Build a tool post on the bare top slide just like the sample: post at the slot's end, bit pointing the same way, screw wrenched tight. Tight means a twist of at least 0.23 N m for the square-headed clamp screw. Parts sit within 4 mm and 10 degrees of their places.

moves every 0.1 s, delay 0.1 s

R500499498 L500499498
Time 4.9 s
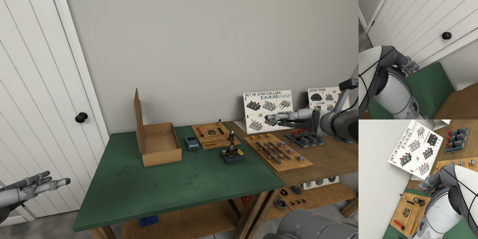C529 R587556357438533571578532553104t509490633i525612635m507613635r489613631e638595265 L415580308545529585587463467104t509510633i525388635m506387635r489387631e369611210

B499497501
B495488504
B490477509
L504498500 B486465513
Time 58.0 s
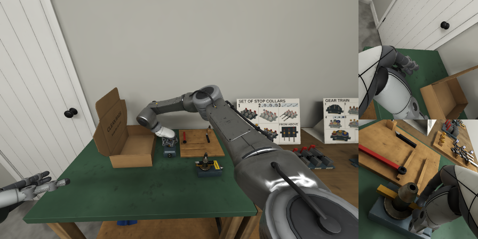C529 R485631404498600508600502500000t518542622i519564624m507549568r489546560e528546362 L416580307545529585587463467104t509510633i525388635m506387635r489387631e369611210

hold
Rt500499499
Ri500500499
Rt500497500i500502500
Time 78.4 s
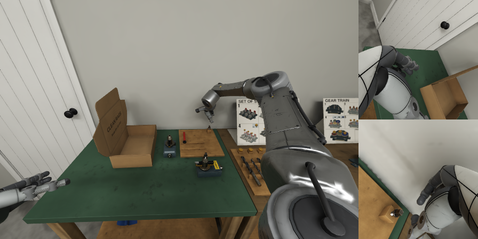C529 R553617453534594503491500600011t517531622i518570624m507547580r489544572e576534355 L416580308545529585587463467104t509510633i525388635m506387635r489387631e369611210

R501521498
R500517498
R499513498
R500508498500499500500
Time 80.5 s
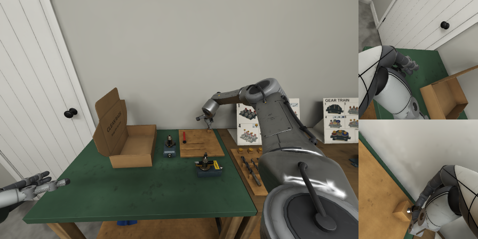C529 R554629453534594504488500599000t518539623i519564625m507547580r489544572e574540357 L416580308545529585587463467104t509510633i525388635m506387635r489387631e369611210

Rt501507497i502490495m500500497r500500497
Rt501512495i503484492
R500491498t501513494i503484491m500500496r500500497
R500479498t501514495i503483491m500500497r500500497
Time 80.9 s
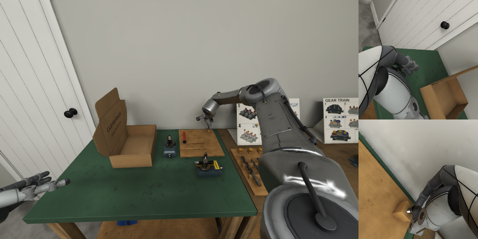C529 R554629453534594504488500599000t518541622i519564625m507547577r489544569e574540357 L416580307545529585587463467104t509510633i525388635m506387635r489387631e369611210

R499471497502503501500t501513495m500500497r500500497
R497472495504508503500t501513495m500500497r500500497
R495477494507514505500t501513495m500500497r500501497
R493480494510519507500t501514494m500500497r500501497
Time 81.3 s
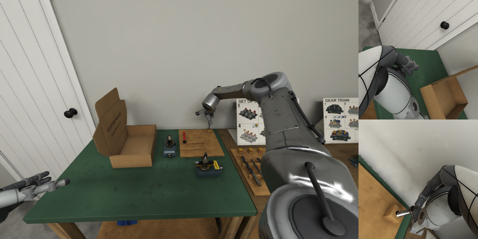C529 R553619452531595505496496600000t518541622i520561624m507547573r489544565e576534355 L415580307545529585587463467104t509510633i525388635m506387635r489387631e369611210

R490482492512523509500t501514494m500500497r500501497
R487483490513526511500t501514494m500500497r500501497
R484484488514527513500t501514494m500501498e486488502
R483485487513528513500t501514494m500501498r500501499
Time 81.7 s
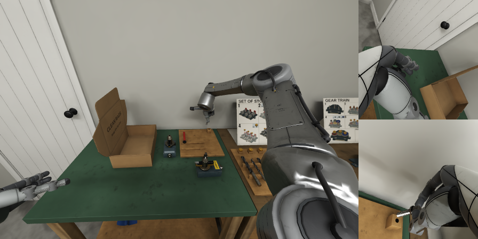C529 R548612450520597514531481593000t518541622i520561624m507547569r489546561e575528354 L415580308545529585587463467104t509510633i525388635m506387635r489387631e369611210

R482487487512528513500t501514494m500501499
R481490486511528514500t501514494i502486492m500501499
R480492486510528514500t501514494
R480493486509529515500t501514494
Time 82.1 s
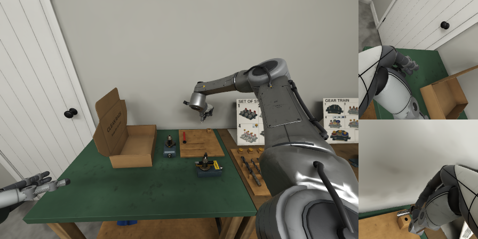C529 R541607445507596525569477568000t518541622i519561624m507549568r489546561e571525354 L416580308545529585587463467104t509510633i525388635m506387635r489387631e369611210

R479493485508529515500t501514495
R478494485506529515500t501514495
R477495485504530515500t501514494
R477496485503531515500t501514494
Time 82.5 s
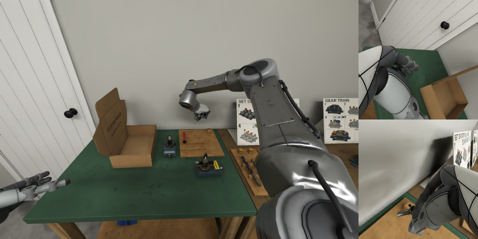C529 R532605440498594535595490531000t518541622i519561624m507549567r489546561e564525356 L416580308545529585587463467104t509510633i525388635m506387635r489387631e369611210

R476496485501530515500t501514494
R476497485499530514500t501514495
R477497486497530514500t501514495
R477497486496530514500t501514494
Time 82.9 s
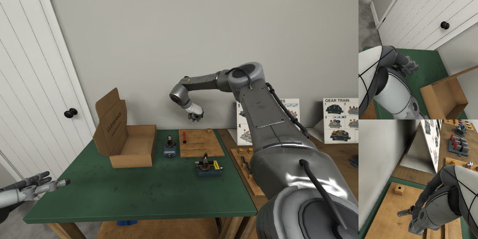C529 R522603434495592538599511487000t518541622i519561624m507549567r489546561e556528359 L416580307545529585587463467104t509510633i525388635m506387635r489387631e369611210

R476498486495530514500t501514494
R476499486494531514500t501514494i503486493
R477499486493531513500t501514494
R477499486493530513500t501514494
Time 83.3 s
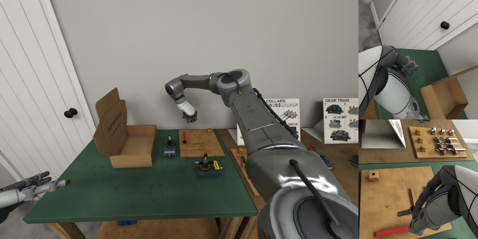C529 R512603429493594534579526445000t518541622i520561624m507549567r489546561e548533361 L416580307545529585587463467104t509510633i525388635m506387635r489387631e369611210

R477499486492529513500t501514494
R478499487491529514500t501514494
R478500487491530514500t501514494
R479500486490530514500t502514494
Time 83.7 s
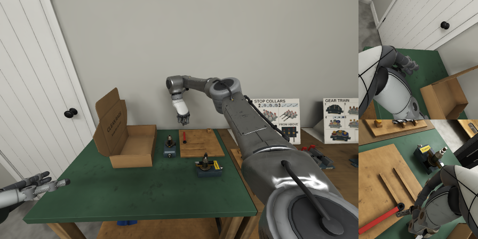C529 R503602423489596527543529414000t518541622i521561624m507549567r489546561e543540362 L416580307545529585587463467104t509510633i525388635m506387635r489387631e369611210

R478500486490529514500
R479500487490529514500e507515501
R480501487490529514500
R480500487490528514500
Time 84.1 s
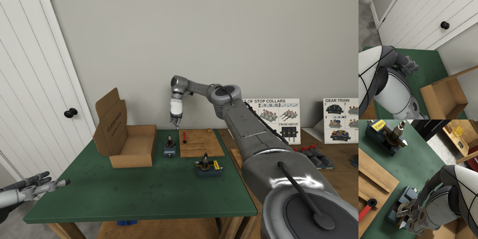C529 R493603418481596520498520402000t518541622i521561624m507549567r489546561e545546363 L416580307545529585587463467104t509510633i525388635m506387635r489387631e369611210

R482500488491525513500
R485500489492521511500
R488500491494517508500
R492500493496512506500
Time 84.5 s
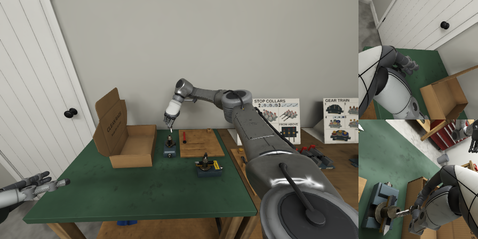C529 R486603413473595516463505407000t518541622i521561624m507549567r489546561e554550363 L416580307545529585587463467104t509510633i525388635m506387635r489387631e369611210

R495499495498507505500
R498499497499503503500
hold
hold
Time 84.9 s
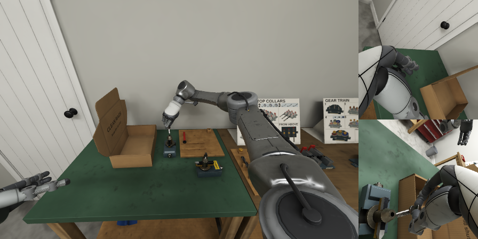C529 R484603412470594515454500411000t518541622i521561624m507549567r489546561e559551362 L416580307545529585587463467104t509510633i525388635m506387635r489387631e369611210

hold
hold
R500499498
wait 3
R501500499497503501500
R503501500494505503500
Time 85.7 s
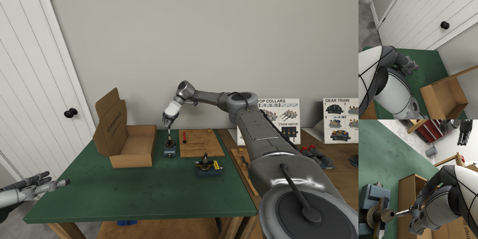C529 R484603412469594515454499411000t518541622i521561624m507549567r489546561e559552362 L416580307545529585587463467104t509510633i525388635m506387635r489387631e369611210

R503502501493506504500
R503503501494506503500
R502504500496504502500
R501504498
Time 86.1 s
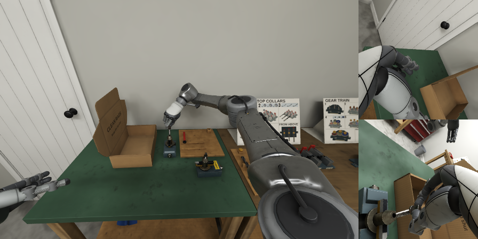C529 R485605413466594509447489416000t518541622i521561624m507549567r489546561e560555362 L416580307545529585587463467104t509510633i525388635m506387635r489387631e369611210

R500502498
hold
hold
R499501498500501500500t504514494
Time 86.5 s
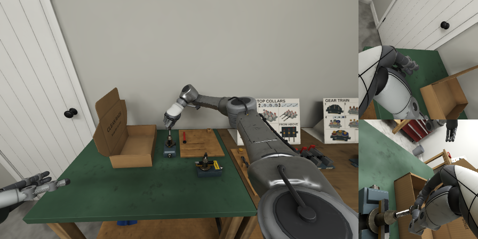C529 R485606413466594508446488416000t518541622i521561624m507549567r489546561e560556362 L416580307545529585587463467104t509510633i525388635m506387635r489387631e369611210

R499503497500502501500t504514494
R500505497t504514494
R501505498t504514494
Rt504514494
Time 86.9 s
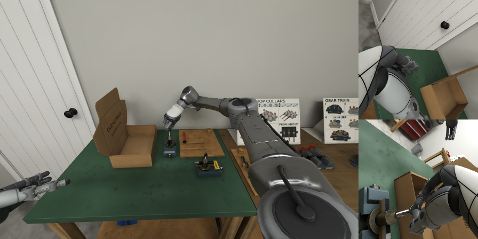C529 R485608413465593509445487417000t518541622i521561624m507549567r489546561e561557362 L416580307545529585587463467104t509510633i525388635m506387635r489387631e369611210

Rt505514494
Rt505514494
Rt505514494
R500499498t505514494
R499504498500501499500t505514494
R499508498t505514494
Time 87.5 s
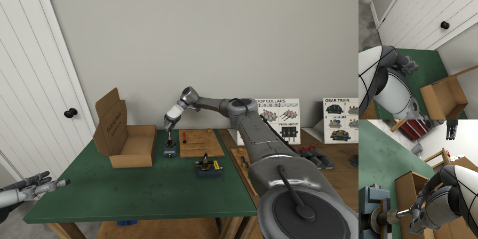C529 R485608413465593509445487417000t518541622i521561624m507549567r489546561e561558362 L416580307545529585587463467104t509510633i525388635m506387635r489387631e369611210

R500509498500501499500t505514494
R500508498500501499500t505514494
R500506498t505515494
R500504498t505515494
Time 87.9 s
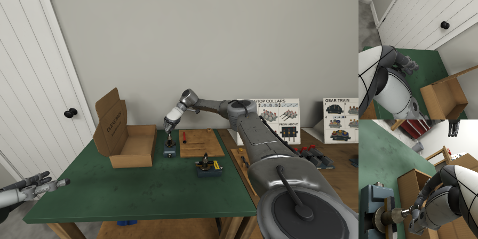C529 R484612413467594509444488418000t518541622i521561624m507549567r489546561e561559362 L416580307545529585587463467104t509510633i525388635m506387635r489387631e369611210

Rt505514494
R500500498t506514494
Rt506515494
Rt506515494
Rt504511496i500489495
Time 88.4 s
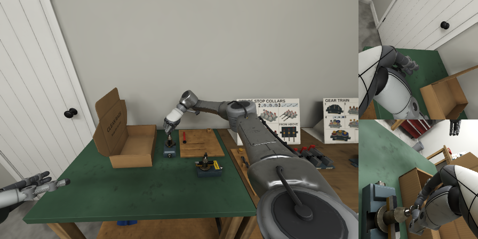C529 R484614413467594509444488418000t518541622i521561624m507549567r489546561e561560362 L416580307545529585587463467104t509510633i525388635m506387635r489387631e369611210

Rt502504499i500496499
Rt500499500i501500500
R500499499i501500500
Rt500499500i501501499
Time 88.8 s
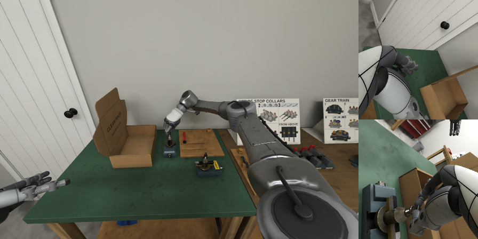C529 R484614413467594509444488418000t518540622i521562625m507549567r489546561e560560362 L416580308545529585587463467104t509510633i525388635m506387635r489387631e369611210

Rt500499500i500501499
Rt500497500i500503499
Rt499492500i499507499m500499504r500499503
Rt498488500i498508500m500498507r500498506
Rt499492500i498505500m500498508r500497507
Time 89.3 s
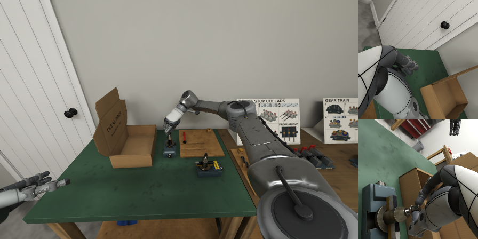C529 R484614413467594509444488418005t517536622i521567623m507548568r489546561e560560362 L416580308545529585587463467104t509510633i525388635m506387635r489387631e369611210

Rt499497500i498502500m500500507r500499506
Rt500501500m500500505r500500504
Rm500500503r500500503
Rm500500502
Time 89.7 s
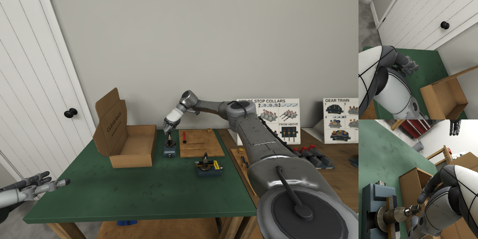C529 R484614413467594509444488418014t516529622i518572623m507547579r489544570e560560362 L416580307545529585587463467104t509510633i525388635m506387635r489387631e369611210

R500497498
R501487499500502499500
R503478500500504498500
R507478504500508496500
R511484508501513494500
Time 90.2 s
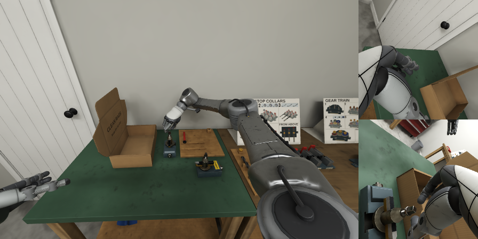C529 R485610413469594510441489420014t516530622i518572623m507547580r489543571e562557362 L416580307545529585587463467104t509510633i525388635m506387635r489387631e369611210

R517488512504519493500
R521490515506523494500
R527495519505526496500
R530501522502528499500e526492490
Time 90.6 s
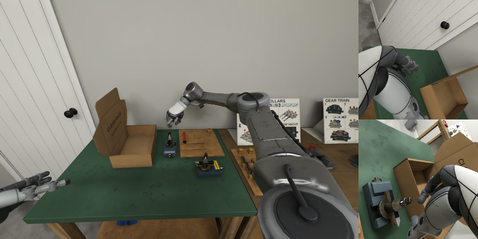C529 R492605419482596521422498437014t516530622i518572623m507547580r489543571e570550360 L416580307545529585587463467104t509510633i525388635m506387635r489387631e369611210

R528508522494528501500
R523514520486525501500
R516519516481521499500
R510520512481518496500
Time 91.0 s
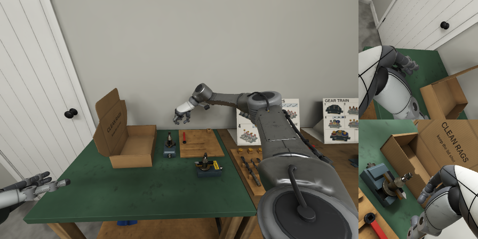C529 R504608429491598517404496473014t516530622i518572623m507547580r489543571e575551358 L415580308545529585587463467104t509510633i525388635m506387635r489387631e369611210

R506519507484515495500
R503517503489512495500
R502518500494508496500
R501519499
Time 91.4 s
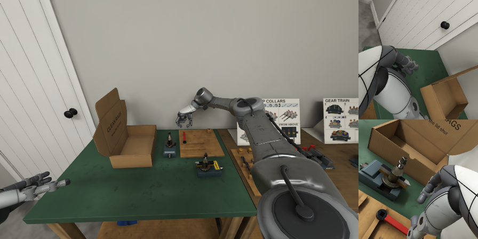C529 R507617432498600494400498496014t516530622i518572623m507547580r489543571e566557361 L416580307545529585587463467104t509510633i525388635m506387635r489387631e369611209

R500513499499501499500
hold
hold
hold
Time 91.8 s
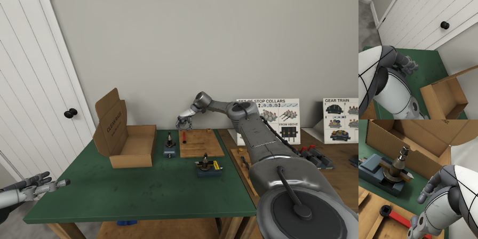C529 R508623432500600491400500499014t516530622i518572623m507547580r489543571e563561361 L416580307545529585587463467104t509510633i525388635m506387635r489387631e369611209

hold
hold
R501509498501500500500
R502519498
